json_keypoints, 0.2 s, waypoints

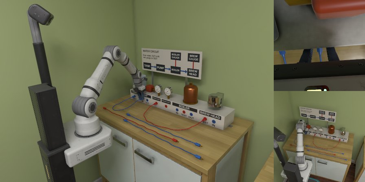R 683 189 52, 20 0 -98, 1 -100 0, 32. Base. Camera -395 -968 652, 63 71 -32, 73 -68 -5
{"arm": {"points": [658.9, 189.1, 169.9, 682.5, 215.7, 52.3, 683.1, 163.2, 52.3]}, "base": [0.0, 0.0, 0.000]}

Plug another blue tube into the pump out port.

{"arm": {"points": [643.6, 187.3, 195.8, 668.0, 213.9, 78.4, 668.5, 161.4, 78.4]}}
